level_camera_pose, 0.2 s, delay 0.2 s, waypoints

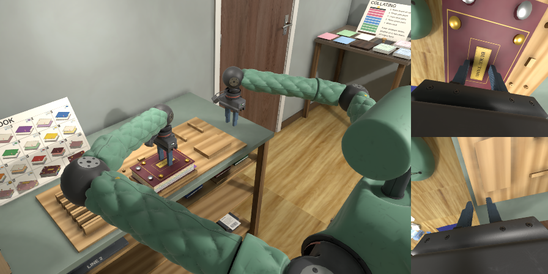R 109 769 1251, 0 100 0, -69 0 72, 30. L -167 840 1071, 0 100 0, -70 0 71, 44. Base. Camera 1733, 0 56 83, 100 1 0
R527692563500600500431500572030 L458710518500600500430500571044 B500500500

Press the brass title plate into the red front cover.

L450698499500600501429500571044
